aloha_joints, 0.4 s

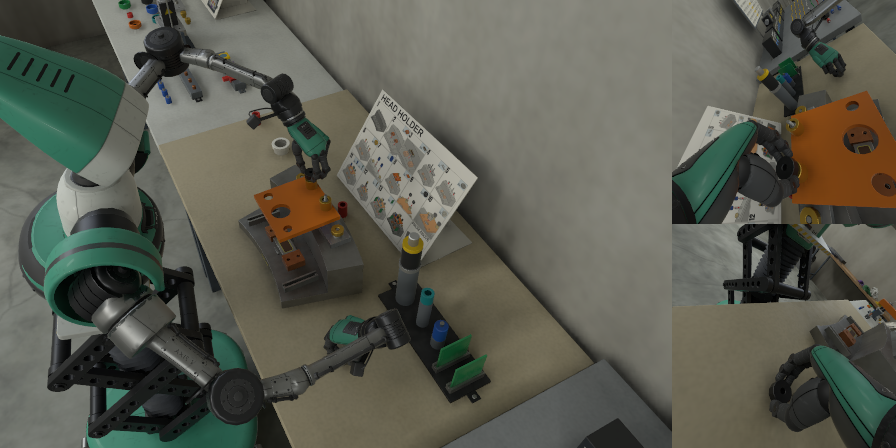R joints 53 44 -46 71 93 -103 -111, 463 -274 20, -1 1 -100, -64 77 1, 25, tips 16 27 124, 24 66 125, 7 68 125, -10 43 56, -22 42 51. L joints 115 59 -103 110 103 -52 -9, 497 132 226, 1 1 -100, -55 83 1, 25, tips 17 -27 124, 24 -66 125, 6 -68 125, -10 -40 59, -21 -40 53. Torso joints 242. Base. Camera 277 -881 1168, 18 65 -74, 96 -28 -1
[1.999, 1.029, -1.804, 1.919, 1.795, -0.907, -0.149, 0.26, 0.017, -0.027, 0.124, 0.024, -0.066, 0.125, 0.006, -0.068, 0.125, -0.010, -0.040, 0.059, -0.021, -0.040, 0.053, 0.921, 0.768, -0.805, 1.242, 1.626, -1.805, -1.936, 0.26, 0.016, 0.027, 0.124, 0.024, 0.066, 0.125, 0.007, 0.068, 0.125, -0.010, 0.043, 0.056, -0.022, 0.042, 0.051, 0.242, 0.000, 0.000, 0.000]

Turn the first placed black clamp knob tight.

[1.763, 0.799, -1.538, 1.475, 2.202, -1.421, -1.248, 0.11, 0.013, -0.036, 0.121, 0.023, -0.061, 0.123, 0.006, -0.062, 0.123, -0.010, -0.041, 0.057, -0.021, -0.042, 0.051, 0.925, 0.769, -0.803, 1.243, 1.628, -1.809, -1.933, 0.10, 0.019, 0.060, 0.111, 0.021, 0.050, 0.120, 0.005, 0.050, 0.117, -0.011, 0.043, 0.055, -0.022, 0.041, 0.051, 0.241, 0.000, 0.000, 0.000]
